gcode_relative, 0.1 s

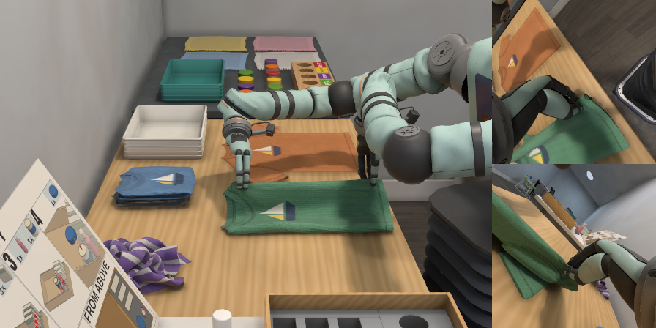R 561 -232 68, 10 42 -90, 22 88 43, 0, tips 16 36 103, 18 48 106, 6 46 105. L 289 -181 67, 2 44 -90, 5 89 45, 0, tips 15 -38 102, 18 -48 106, 3 -43 103. Base. Camera 856 1001 662, -22 -89 -40, -97 24 0

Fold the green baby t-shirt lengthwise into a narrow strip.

T1 G91 G1 X-1.6 Y-3.7 Z-5.0 A0.7 B0.0 C0.0 S0.0
T2 G91 G1 X-0.6 Y-2.5 Z-4.8 A0.5 B0.0 C0.3 S0.0
